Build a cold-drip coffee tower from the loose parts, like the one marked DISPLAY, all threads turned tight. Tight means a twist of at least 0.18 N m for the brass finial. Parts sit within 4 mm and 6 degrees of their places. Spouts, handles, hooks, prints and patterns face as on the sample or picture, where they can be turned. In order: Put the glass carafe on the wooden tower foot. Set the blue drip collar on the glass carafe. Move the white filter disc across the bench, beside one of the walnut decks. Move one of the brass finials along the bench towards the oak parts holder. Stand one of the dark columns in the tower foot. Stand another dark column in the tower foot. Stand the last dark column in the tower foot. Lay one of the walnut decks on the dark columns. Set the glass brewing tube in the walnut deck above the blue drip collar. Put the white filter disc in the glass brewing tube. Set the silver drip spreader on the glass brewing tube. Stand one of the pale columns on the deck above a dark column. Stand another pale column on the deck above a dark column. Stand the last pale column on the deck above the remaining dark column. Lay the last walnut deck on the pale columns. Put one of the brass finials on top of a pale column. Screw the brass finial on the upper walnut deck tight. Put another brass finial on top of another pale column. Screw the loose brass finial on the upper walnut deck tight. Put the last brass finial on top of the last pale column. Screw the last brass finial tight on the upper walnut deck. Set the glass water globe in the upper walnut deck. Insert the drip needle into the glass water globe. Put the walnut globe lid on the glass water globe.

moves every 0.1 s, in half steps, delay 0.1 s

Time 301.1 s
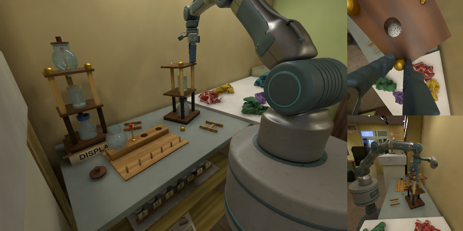C524 R526529508501600499494501600026e554460417

R512496491500612498500
R512496489500608498500
R508496490500592498500
R506496490500572498510
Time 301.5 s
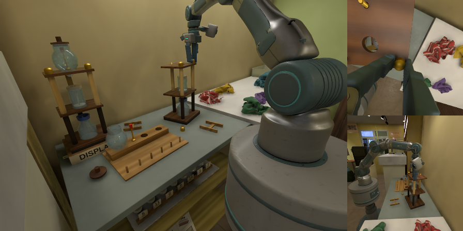C524 R528529507501600499570500572026e555458416

R504496493500540498508
hold
hold
R500498498500494500500
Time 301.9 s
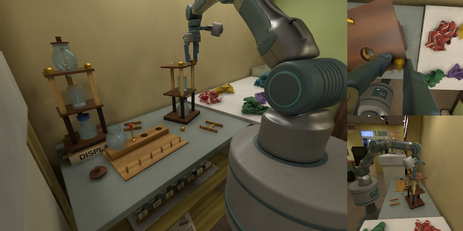C524 R529529506501600499590499544034e555458416

R500498502500472500500
R501496506500444500500
R498498509500416500500
R492498508500398500500
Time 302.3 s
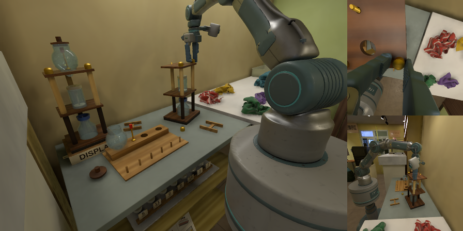C524 R529528508502600499573499568034e555459417

R486498503498390500500
R484498500498388500500
R485498498500388502500
R486498495500388502500
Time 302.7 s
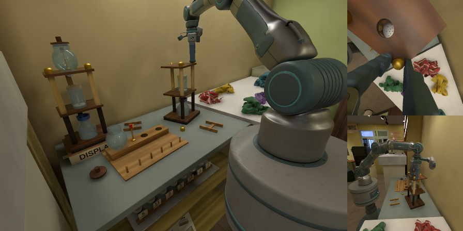C524 R526529509502600498511501599034e554462419

R485496491500388502500
R487498489499388502500
R490498486498388500500
R492498485498388500500
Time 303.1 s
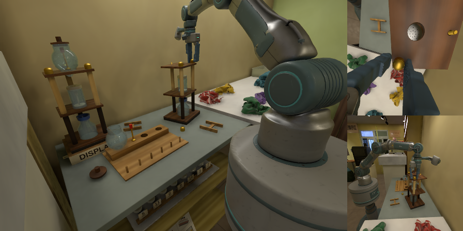C524 R523529508502600499426502567034e552461418

R494496483499388502500
R498496482499388502500
R502496481499388502500
R504498483498388500500
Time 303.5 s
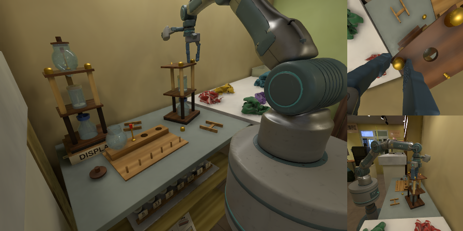C524 R522529505502600499400501490034e552459415

R508496484498388500500
R511498485498388500500
R514496488498388500500
R514496490498388500500
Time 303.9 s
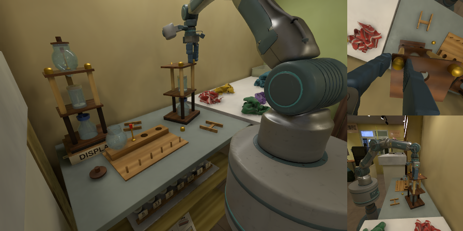C524 R523529502501600499433500426034e553455413

R517498494498388500500
R517498496498388500500
R516496500500388498500
R515496502500390498500
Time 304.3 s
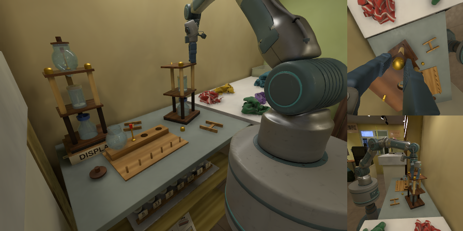C524 R527528501501600499520499402034e555454411

R514498505498390499500
R512498507498388500500
R509498510500388500500
R507498511500390500500
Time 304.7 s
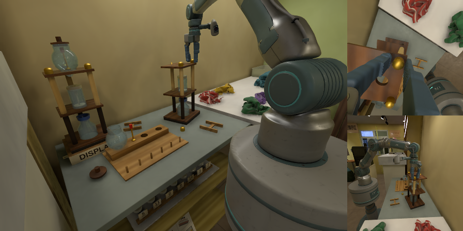C524 R529528503501600498586498449034e556455413

R500498508500406500500
R496498507500428500488
R497496503502460500500
hold
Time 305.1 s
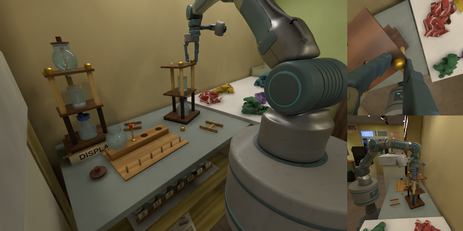C524 R529528505501600498600499509033e556457415

hold
hold
R501496496500500500500
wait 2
R501496494500528500500
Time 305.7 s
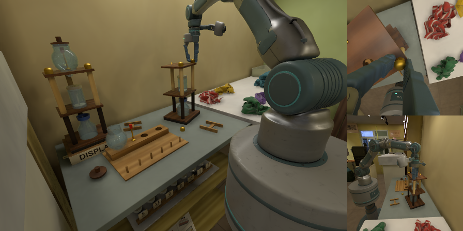C524 R529528505501600499599499511025e556457415

R500496490500560500500
R499496488502586500500
R497496486500602500500
R495496487500610500500
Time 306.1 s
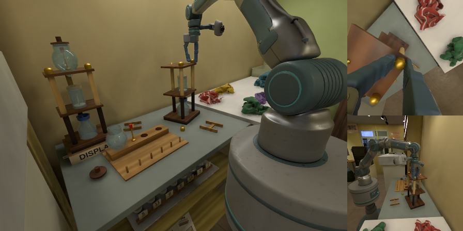C524 R529528504502600499596498473025e556455413

R493496489500610500500
R491496490500612500500
R490496492500608502500
R493496496500580502500
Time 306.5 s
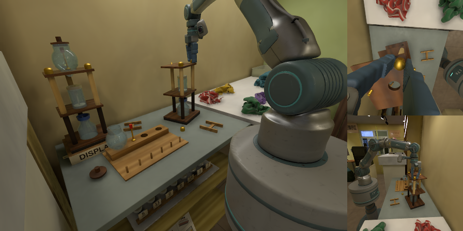C524 R527528502503600499536498407025e555455412

R495496497502552501500
R496496499502540501500
R498496499502538501500
R498496499502536501500
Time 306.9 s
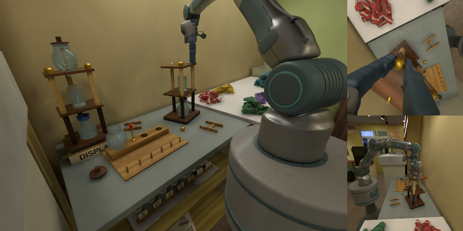C524 R526529502502600498499498400025e554455412

R496496499502542500500
R494496501502568500500
R492496502502594500500
R491496506502608501500
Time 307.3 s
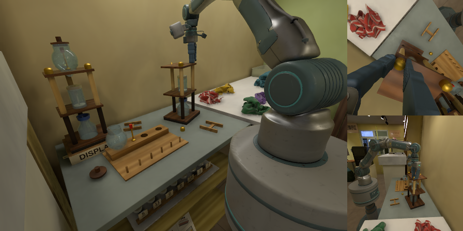C524 R525529502502600498454499411025e554455413

R494496508504612501500
R496496509504612499500
R498496509504606499500
R499496506504582499500
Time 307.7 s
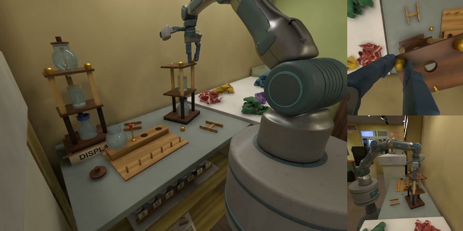C524 R523529504502600498404501473025e553458415

R503496503502554500500
R502496501502540500500
R502496501502536500500
R504496501502536500500
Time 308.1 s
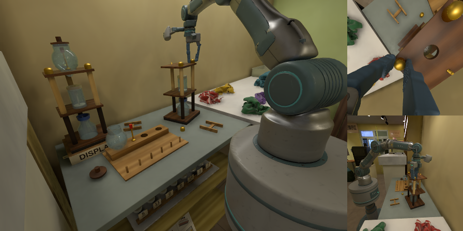C524 R523529505501600499401501514025e553459416

R505496503500542500500
R505496505500568500500
R508496506501590498500
R509496504501578498500
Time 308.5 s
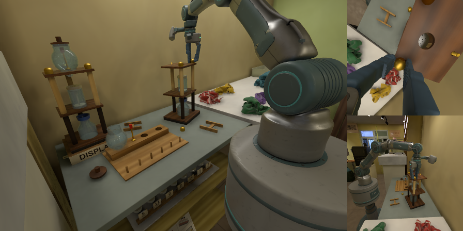C524 R523529507501600498416501554025e553460417

R501496494500476502500
hold
hold
R501496494
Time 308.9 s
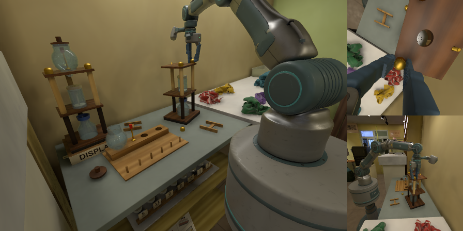C524 R523529507500600499415501553025e553459416

hold
R501496494500498498490
hold
hold
hold
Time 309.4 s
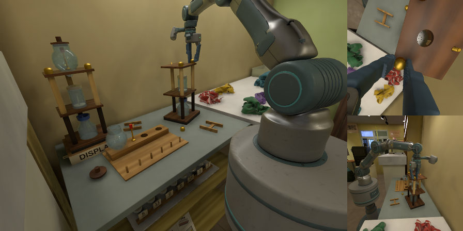C524 R523529507500600499415501553025e553459416

hold
R501496496498502499500
R501496496498504499500
hold
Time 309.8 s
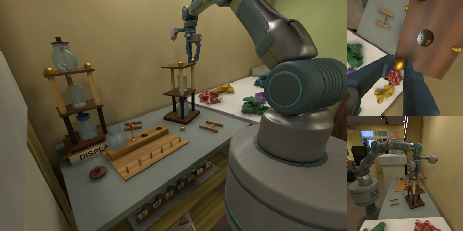C524 R523529507500600499415501553024e553459417

R499496496500506500500
hold
hold
hold
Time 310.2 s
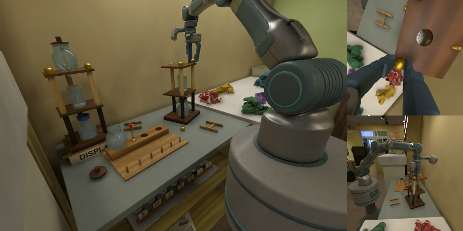C524 R523529507500600499417501555024e553460417

R499496496500504500500
hold
R499496496500504498500
hold
hold
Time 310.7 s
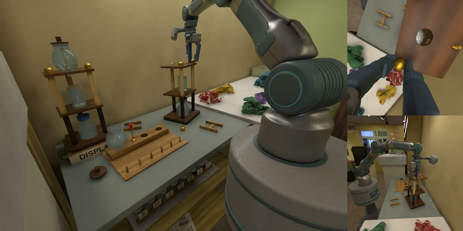C524 R524529507500600499417501556024e553460417

R499496496500502500512
hold
hold
hold
hold
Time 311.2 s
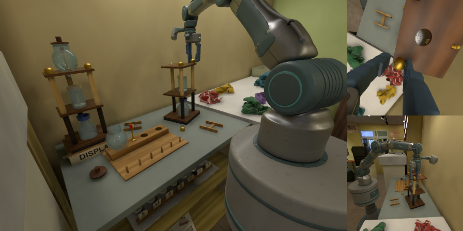C524 R523529507500600499418501557036e553460417

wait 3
R503498497
hold
hold
R501488498
R500476498
R500460498
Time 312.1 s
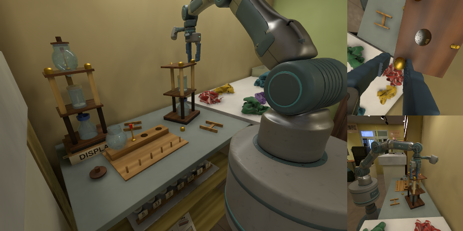C524 R523528507501600498418501557036e553460417

R501452494
R501460479504494501500
R502474458508488500500
R503492429510486498500
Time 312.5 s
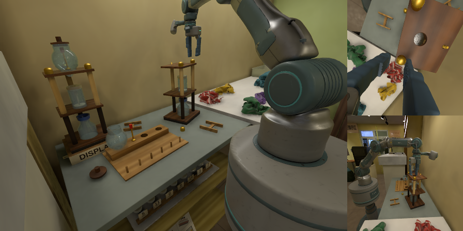C524 R523520505500600500416500555036e553458415

R502508409505484497500
R501526395503484497500
R498540391501482498503
R488558394502482500500
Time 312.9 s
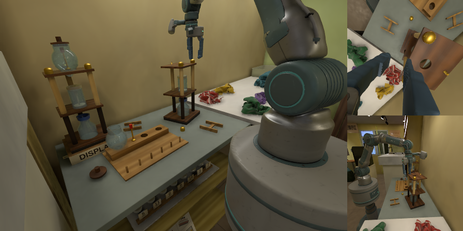C524 R524522488502600505411499546036e556442397

R476572401503482503500
R464586412503482505500
R456594422503484505500
R457604434501488504500
